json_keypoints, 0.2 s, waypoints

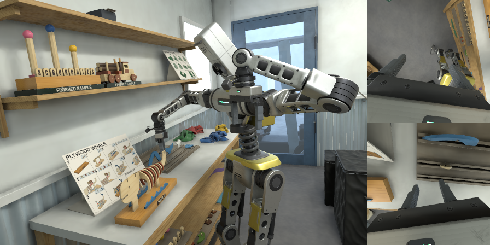R 302 -418 129, -4 1 -100, -49 -87 1, 50. L 248 328 390, 0 0 -100, 0 -100 0, 110. Base. Camera 756 973 553, -40 -90 -18, -91 41 -9
{"right": {"points": [306.7, -419.7, 248.9, 319.5, -387.6, 128.7, 284.8, -448.9, 129.3]}, "left": {"points": [248.0, 328.2, 510.2, 248.0, 263.0, 390.3, 248.1, 393.0, 390.1]}, "base": [0.0, 0.0, 0.000]}

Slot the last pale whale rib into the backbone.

{"right": {"points": [291.8, -447.8, 226.7, 311.2, -419.4, 106.4, 267.3, -474.6, 107.0]}, "left": {"points": [248.2, 328.2, 510.1, 248.2, 263.1, 390.2, 248.2, 393.1, 390.0]}}
